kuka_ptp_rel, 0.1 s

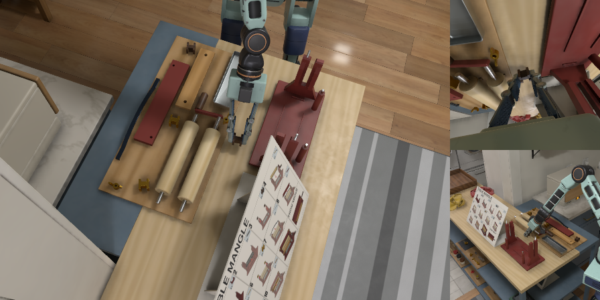R joints 29 47 25 109 64 -13 -78, 636 -84 52, 53 -4 -85, 9 100 1, 26. Torso joints 436. Base. Camera 1169 -136 1108, -42 2 -91, -8 100 5

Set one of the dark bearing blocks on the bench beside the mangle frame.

PTP_REL {A1 0.19, A2 0.95, A3 0.39, A4 -0.42, A5 -0.95, A6 -0.53, A7 0.56}
GRIP(14.7)
